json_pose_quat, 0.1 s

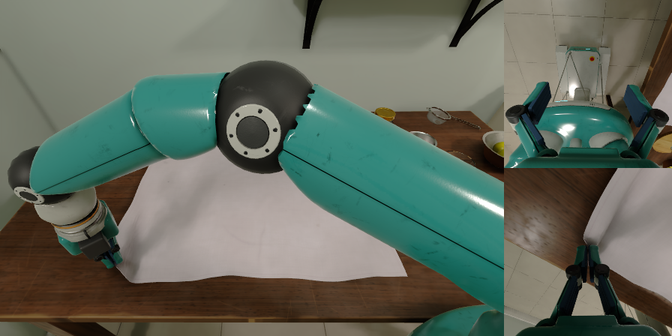R 633 -359 55, 7 -3 -100, -80 -60 -4, 2. L 438 -36 231, 0 0 -100, 0 -100 0, 96. Camera 357 -134 506, 1 -72 -69, -100 0 -1
{"right": {"position": [0.633, -0.359, 0.055], "rotation": [0.002, -0.895, 0.444, -0.037], "gripper": 0.002}, "left": {"position": [0.438, -0.036, 0.231], "rotation": [0.000, -1.000, 0.000, 0.001], "gripper": 0.096}}

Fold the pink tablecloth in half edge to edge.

{"right": {"position": [0.623, -0.359, 0.065], "rotation": [0.005, -0.889, 0.456, -0.038], "gripper": 0.004}, "left": {"rotation": [0.000, -1.000, 0.000, 0.000]}}
